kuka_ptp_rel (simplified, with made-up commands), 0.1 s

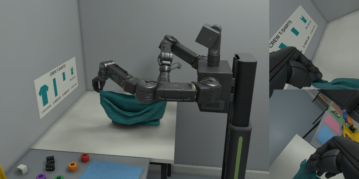R joints 118 27 -94 128 108 -49 13, 299 54 254, 0 -6 -100, 2 100 -6, 0, tips 13 37 105, 19 45 106, 3 40 106, -10 38 102, -24 40 92. L joints 95 27 -81 67 89 -58 1, 675 74 255, 8 -7 -99, -76 64 -11, 0, tips 10 -44 101, 18 -39 104, 2 -43 108, -11 -38 102, -23 -40 92. Torso joints 653. Base. Camera 143 1424 775, 22 -91 -34, -97 -23 -3

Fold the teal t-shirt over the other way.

R: PTP_REL {A1 -0.21, A2 -1.92, A3 -0.80, A4 -0.36, A5 -2.58, A6 1.62, A7 2.80}
L: PTP_REL {A1 -0.72, A2 1.22, A3 0.10, A4 0.43, A5 -0.29, A6 0.41, A7 -0.29}
L: GRIP(0.6)
